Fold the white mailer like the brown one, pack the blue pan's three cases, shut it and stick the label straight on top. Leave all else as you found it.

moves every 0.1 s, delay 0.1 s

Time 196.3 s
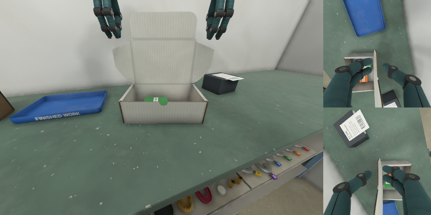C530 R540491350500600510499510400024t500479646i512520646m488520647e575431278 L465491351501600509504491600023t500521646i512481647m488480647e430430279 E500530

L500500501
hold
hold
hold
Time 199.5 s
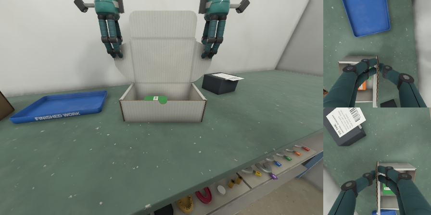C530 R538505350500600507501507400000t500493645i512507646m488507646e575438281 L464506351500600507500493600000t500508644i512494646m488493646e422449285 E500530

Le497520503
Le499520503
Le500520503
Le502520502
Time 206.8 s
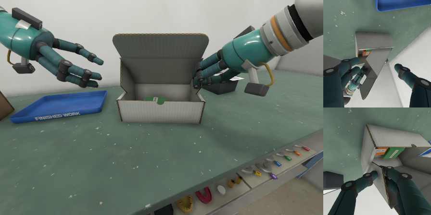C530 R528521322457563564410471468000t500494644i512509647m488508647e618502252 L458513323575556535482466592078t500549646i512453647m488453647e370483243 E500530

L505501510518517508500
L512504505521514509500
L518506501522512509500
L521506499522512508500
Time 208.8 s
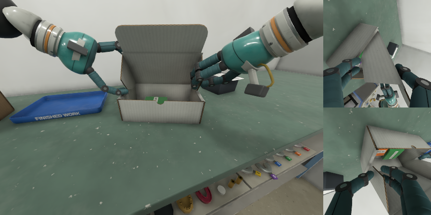C530 R528521322457564564410472468018t500482645i512517647m488517646e618502252 L476519329576552538532418548078t500549646i512455646m488452647e379494254 E500530

Lt500499500
Li500491500
hold
Li500490500
hold
R500497498500499501500 Li500490500
R500490491498497502500 Li500489500
R500484485496496503500
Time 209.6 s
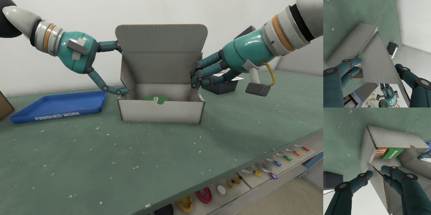C530 R528519321455564563411470466018t500482646i512517647m488517646e619501252 L477519329576552538532418547078t500549646i512454647m488452647e379494254 E500530

R500481483495495503500 Li500489500
R504484485497491501500t500499500m500501500e514479493 Li500489500
R515491490505483494500e522473483
R524498494513475489500e526471475 Li500488500
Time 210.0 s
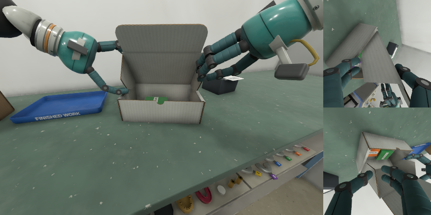C530 R530513314447565555416471454019t500481646i512517647m488518646e625492248 L477519329576552539532418547079t500549646i512453647m488452647e380494254 E500530

R527501496515472487500 Li500488499
R526499497515472486500
R522494499516471486500
R516490502516471486500
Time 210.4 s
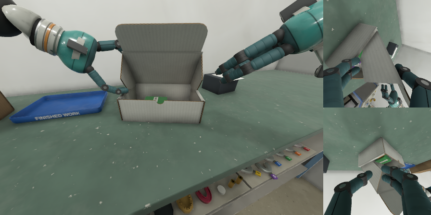C530 R541512312439565546440501420020t500481646i512517647m488518646e634480238 L477518329576552539532418547079t500549646i512453647m488452647e379494254 E500530

R508482506516472486500
R502476508516472486500 Li500487499
R499475509516471486500
R498474510516471487500
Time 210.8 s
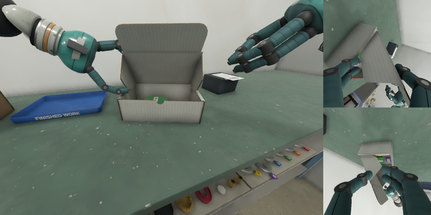C530 R543503315436568535481530407020t500481646i512517647m488518646e632476242 L477518329576552539532418547079t500549646i512453647m488452647e379494254 E500530

R493472511516472488500
R485469512517472488500 Li500487498
R472464514517471490500
R461465515517471492500 Li500486498
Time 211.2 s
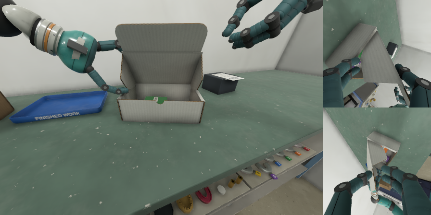C530 R536489320435572525526552419020t500481646i512517647m488518646e623474256 L477518329576552539532418547079t500549646i512453646m488452647e379494254 E500530

R452476513518471493500
R447488510518470493500
R443500507518471493500
R443506505517472494500 Li500486499
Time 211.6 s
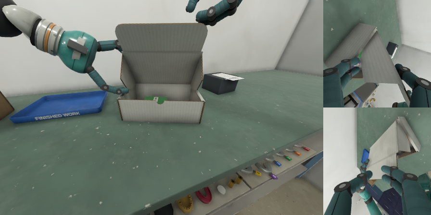C530 R514483324434574515561564454020t500481646i512517647m488518646e605473273 L477518329576552539532418547079t500549646i512453646m488452647e379494254 E500530

R446507505516473494500
R454505504514478495500
R472503502509487497500
R489502501504494499500
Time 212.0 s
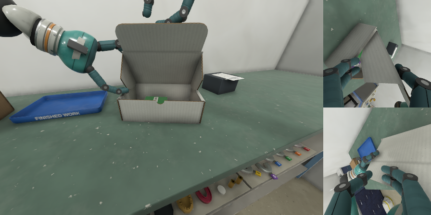C530 R495485325436577508576564488020t500481646i512517647m488518646e589472282 L477518329577551539532418547079t500549646i512453646m488452647e380494254 E500530

R497500501
hold
hold
hold
hold
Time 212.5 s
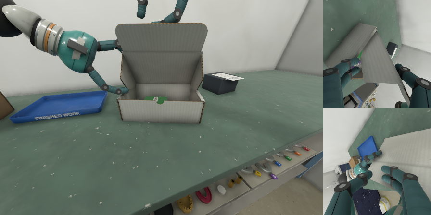C530 R494485325436576508576565490020t500481646i512517647m488518646e588472282 L477518329576552539532418547079t500549646i512453646m488452647e379494254 E500530

R500515485500501500500
R500528470500502500500
R500532470500504500500
R500527479500505500500 Li500486500
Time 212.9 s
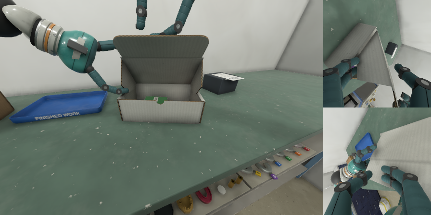C530 R494494317436576511575565488018t500481646i512517647m488515646e594478279 L477518329576552539532418547079t500549646i512453646m488451647e379494254 E500530

R499526486499506500500m500503501
R499525491499506500500m500506502
R499525495500505500500 Li500485499m500503500
R500526500500505499500m500507503 Lm500508500
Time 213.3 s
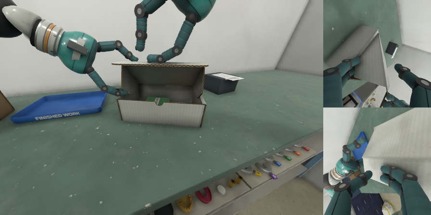C530 R494503312437576516574565482017t500481646i512513645m488516646e597482277 L477519329576552539532418547081t500548646i512454647m488446647e379494254 E500530

R499527505499505499500i500506502m500506502 Lm500510500
R498526510498505499500i500511504m500501500 Lm500511500
R499522516498503496500i500516506m500498499 Li500483498m500512499
R499517519497501494500i500519506 Li500482498m500512499
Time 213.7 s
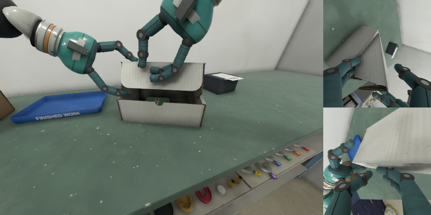C530 R494512315441579519575562477017t500481646i512510644m488520647e596486277 L477519329576552539532418547078t500548646i512454647m488452647e379494254 E500530

R500508515498501495500i500517505 Li500482498m500508500
R500504508499501497500i500513503 Lm500505500
R500502504 Lm500502500
Ri500504501 Li500484498m500500501
